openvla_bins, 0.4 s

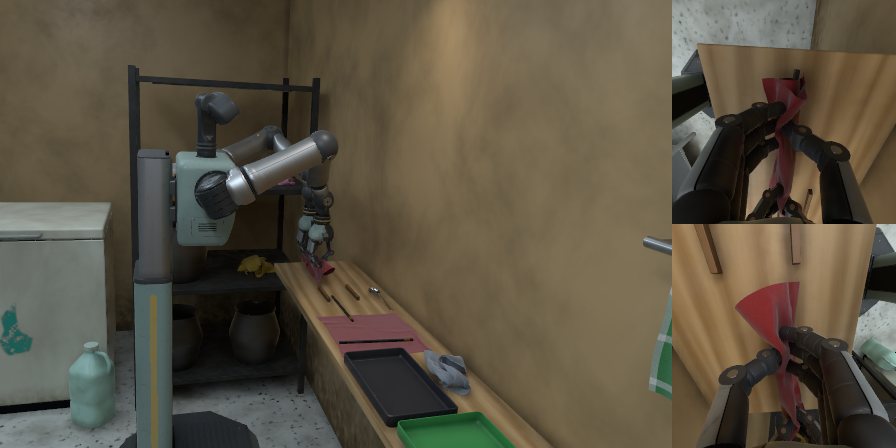R -60 140 2103, -6 97 22, -96 0 -28, 0, tips 0 -6 144, 23 4 145, 0 12 148, -23 5 145. L -105 106 2239, -5 97 22, 96 -1 27, 0, tips 0 6 143, 23 -7 145, 0 -11 147, -23 -6 145. Base. Camera 691, 6 -97 -23

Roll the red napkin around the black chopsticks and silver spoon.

128 125 127 128 128 128 0 128 128 128 128 128 128 128 128 128 128 128 128 128 125 127 128 128 128 0 128 130 129 128 127 129 128 127 128 128 127 128 128 128 128
